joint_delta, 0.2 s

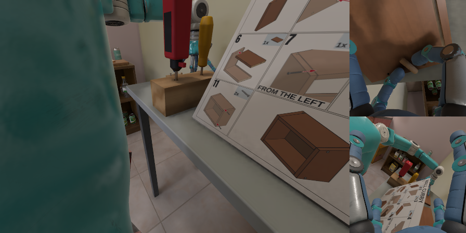R joints 64 38 -9 107 135 -72 76, 342 -78 412, -40 91 -7, 90 37 -25, 126, tips 0 -73 123, 72 0 123, 0 72 123, -72 0 123. L joints 48 75 -41 74 85 -88 47, 495 537 20, 3 -3 -100, -77 -64 0, 18, tips 0 16 111, 95 0 110, 0 -16 111, -92 0 112. Torso joints 368. Base. Head 60 33. Camera 123 77 159, 43 73 -54, 86 -51 0

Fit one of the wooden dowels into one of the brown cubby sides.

L497496499496497506498501t500500500i502500498m500499500r496500496 B500500500 E499500
